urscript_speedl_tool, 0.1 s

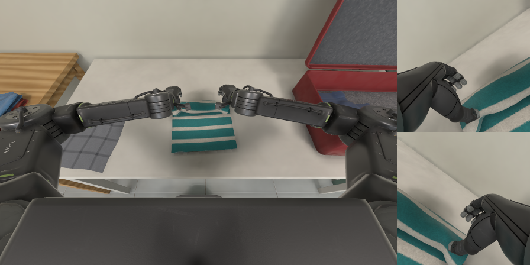R 98 452 420, -18 95 26, -4 -27 96, 49, tips 13 9 105, 18 70 105, 4 70 105, -10 70 102, -23 72 92. L -82 453 412, 16 95 27, 5 27 -96, 49, tips 13 -9 104, 17 -70 105, 4 -70 105, -10 -70 102, -23 -72 92. Base. Head 0 60. Camera 1284, 0 87 50, 100 0 0

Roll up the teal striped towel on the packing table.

speedl(in_tool([-0.001, 0.043, 0.004, 0.56, 0.03, 0.11]), a=5) # right
rq_move(100) # right
set_thumb([0.000, 0.000, 0.000]) # right
set_index([0.000, 0.000, 0.000]) # right
set_middle([0.000, 0.000, 0.000]) # right
set_ring([0.000, 0.000, 0.000]) # right
set_little([0.000, 0.000, 0.000]) # right
speedl(in_tool([0.001, -0.045, 0.004, -0.51, 0.00, -0.09]), a=5) # left
rq_move(102) # left
set_thumb([0.000, 0.000, 0.000]) # left
set_index([0.000, 0.000, 0.000]) # left
set_middle([0.000, 0.000, 0.000]) # left
set_ring([0.000, 0.000, 0.000]) # left
set_little([0.000, 0.000, 0.000]) # left
set_base([0.000, 0.000, 0.00])
set_head([0.00, 0.00])
